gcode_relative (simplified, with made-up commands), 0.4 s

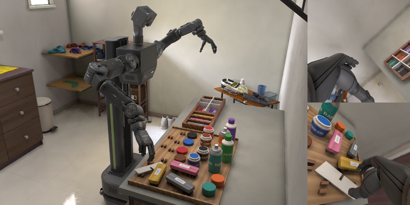R 415 -681 82, 1 -14 -99, 83 -56 9, 45, tips 13 11 105, 20 69 105, 5 69 105, -8 34 55, -18 33 50. L 429 330 345, 0 0 -100, -100 0 0, 81, tips 13 10 103, 18 -89 104, 3 -90 105, -11 -90 102, -24 -88 86. Base. Camera 841 -1594 734, -37 85 -37, 92 39 0

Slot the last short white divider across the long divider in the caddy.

T1 G91 G1 X-0.2 Y-1.1 Z-13.2 A0.0 B0.0 C0.5 S47.7
